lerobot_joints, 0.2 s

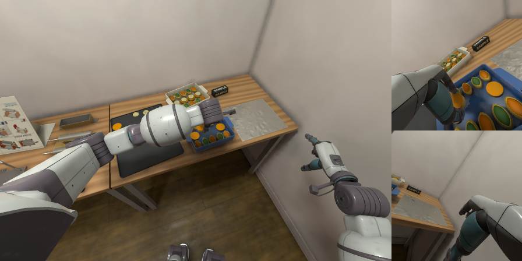R joints -15 27 19 129 26 -35 7, 516 -414 935, 55 -1 -83, 83 -2 55, 86, tips 21 -14 152, 22 130 153, 9 54 93. L joints 54 28 -65 110 13 -103 89, 632 54 890, 0 0 -100, -87 -49 0, 27, tips 21 -25 153, 22 -89 155, 9 -54 83. Torso joints 548. Base. Head 9 53. Camera 129 10 1518, 59 9 -80, 15 -99 0
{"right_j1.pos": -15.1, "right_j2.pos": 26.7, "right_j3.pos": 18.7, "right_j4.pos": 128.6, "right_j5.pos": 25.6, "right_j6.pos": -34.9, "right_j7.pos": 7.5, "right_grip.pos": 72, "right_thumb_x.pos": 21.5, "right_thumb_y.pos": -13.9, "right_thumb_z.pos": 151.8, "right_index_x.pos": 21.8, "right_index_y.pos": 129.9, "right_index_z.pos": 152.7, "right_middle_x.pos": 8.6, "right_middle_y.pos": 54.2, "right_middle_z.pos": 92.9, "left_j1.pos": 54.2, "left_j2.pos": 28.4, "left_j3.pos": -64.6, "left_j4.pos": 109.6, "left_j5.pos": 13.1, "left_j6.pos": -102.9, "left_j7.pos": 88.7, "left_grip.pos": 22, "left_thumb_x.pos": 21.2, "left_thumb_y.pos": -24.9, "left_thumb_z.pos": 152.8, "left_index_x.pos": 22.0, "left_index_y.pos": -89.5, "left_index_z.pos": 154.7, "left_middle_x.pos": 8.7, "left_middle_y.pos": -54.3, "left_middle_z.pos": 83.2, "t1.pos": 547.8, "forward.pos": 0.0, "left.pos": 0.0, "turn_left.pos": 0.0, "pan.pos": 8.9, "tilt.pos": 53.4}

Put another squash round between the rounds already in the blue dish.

{"right_j1.pos": -15.2, "right_j2.pos": 26.7, "right_j3.pos": 18.6, "right_j4.pos": 128.6, "right_j5.pos": 25.7, "right_j6.pos": -34.8, "right_j7.pos": 7.5, "right_grip.pos": 72, "right_thumb_x.pos": 21.2, "right_thumb_y.pos": -13.5, "right_thumb_z.pos": 151.9, "right_index_x.pos": 22.0, "right_index_y.pos": 129.5, "right_index_z.pos": 152.5, "right_middle_x.pos": 8.6, "right_middle_y.pos": 54.1, "right_middle_z.pos": 92.8, "left_j1.pos": 53.8, "left_j2.pos": 26.6, "left_j3.pos": -64.8, "left_j4.pos": 108.3, "left_j5.pos": 12.0, "left_j6.pos": -104.0, "left_j7.pos": 90.1, "left_grip.pos": 10, "left_thumb_x.pos": 21.4, "left_thumb_y.pos": -29.4, "left_thumb_z.pos": 152.2, "left_index_x.pos": 22.2, "left_index_y.pos": -86.0, "left_index_z.pos": 154.1, "left_middle_x.pos": 8.7, "left_middle_y.pos": -54.3, "left_middle_z.pos": 83.8, "t1.pos": 548.0, "forward.pos": 0.1, "left.pos": 0.0, "turn_left.pos": 0.0, "pan.pos": 8.9, "tilt.pos": 53.3}
